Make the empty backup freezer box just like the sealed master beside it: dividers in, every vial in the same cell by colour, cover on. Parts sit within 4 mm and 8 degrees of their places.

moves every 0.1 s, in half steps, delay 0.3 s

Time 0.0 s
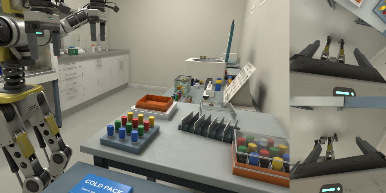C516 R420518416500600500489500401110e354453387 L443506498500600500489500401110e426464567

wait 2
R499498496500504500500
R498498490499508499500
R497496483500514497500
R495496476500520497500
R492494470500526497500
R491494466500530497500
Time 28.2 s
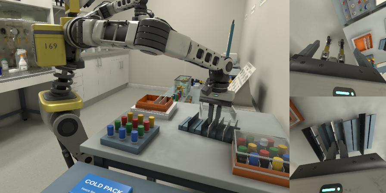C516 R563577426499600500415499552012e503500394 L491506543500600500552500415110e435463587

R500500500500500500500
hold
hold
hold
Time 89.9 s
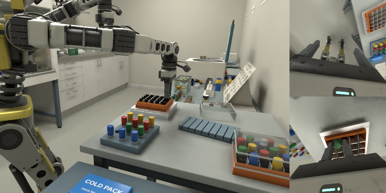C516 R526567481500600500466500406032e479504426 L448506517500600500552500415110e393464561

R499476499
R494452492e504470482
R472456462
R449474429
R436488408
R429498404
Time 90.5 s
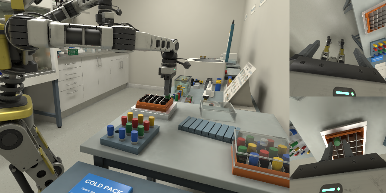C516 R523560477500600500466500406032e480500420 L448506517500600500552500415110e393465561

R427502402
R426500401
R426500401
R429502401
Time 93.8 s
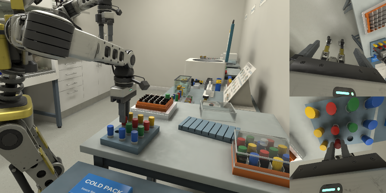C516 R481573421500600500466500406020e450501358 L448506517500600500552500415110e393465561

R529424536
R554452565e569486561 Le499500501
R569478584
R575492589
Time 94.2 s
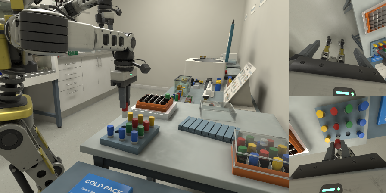C516 R482555423500600500466501406020e452499360 L448506517500600500552500415110e393465561

R574502591
R575502589
R577502591
R574504588
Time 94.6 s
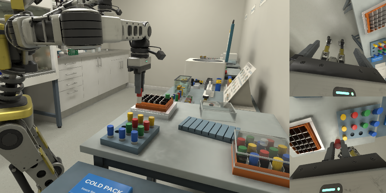C516 R500550443499600500466500406020e469496379 L448506517500600500552500415110e393464561

R565506577
R553506563
R536506543
R520508525
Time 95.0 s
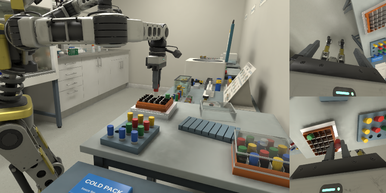C516 R514550460499600500466500406020e478497401 L448506517500600500552500415110e393464561

R512506511
hold
hold
R500502500
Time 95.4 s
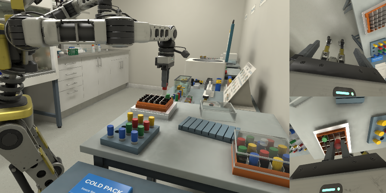C516 R521551468500600500466500406020e479497410 L448506517500600500552500415110e393464561

hold
hold
hold
R499518501e499500499
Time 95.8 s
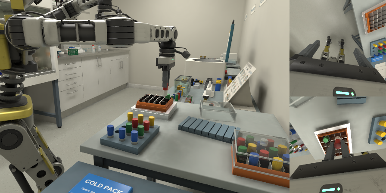C516 R522552468500600500466500406020e479497410 L448506517500600500552500415110e393464561

R499538501
R500542500
R500536500
R500536500
R500538500
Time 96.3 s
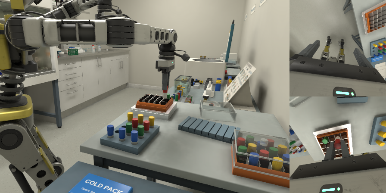C516 R521557469500600500466500406020e479499410 L448506517500600500552500415110e393464561

R500532500
R501522499
R500510500
R499504499500500500512
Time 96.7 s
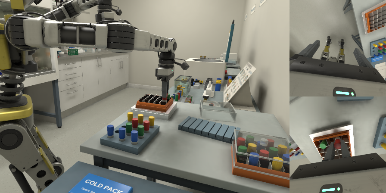C516 R521565469500600500466500406020e479502411 L448506517500600500552500415110e393464561

hold
R500500500
hold
hold
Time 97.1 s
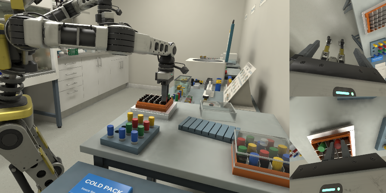C516 R521567469500600500466500406032e479503411 L448506517500600500552500415110e393464561

hold
hold
R497472497
R491448486
R467456451
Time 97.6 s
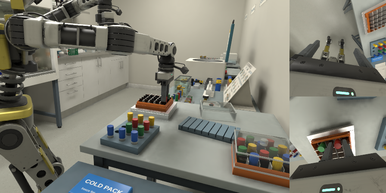C516 R521567469500600500466500406032e479503411 L448506517500600500552500415110e393464561

R439478413
R426490395
R423498393
R423500393
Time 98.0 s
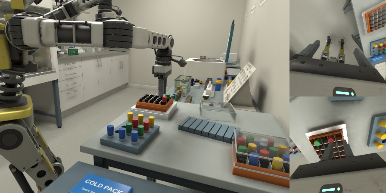C516 R514559458501600500466500406032e477499396 L448506517500600500552500415110e393464561

R423502393
R423502393
R423502393
R423506393
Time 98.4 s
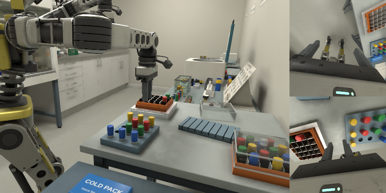C516 R497558435501600500466501406032e463499371 L448506517500600500552500415110e393464561

R424512394
R435522409e393504441 Le501500499
R448530427
R469530457
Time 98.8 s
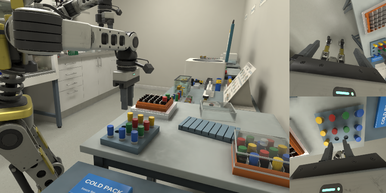C516 R480560412501600501466501406032e440499352 L448506517500600500552500415110e393464561

R485526480
R496514493
R500506497
hold
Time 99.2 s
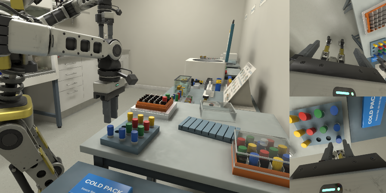C516 R472566401500600500466501406032e426499346 L448506517500600500552500415110e393465561

hold
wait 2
R500512500
R499526501
R500530500
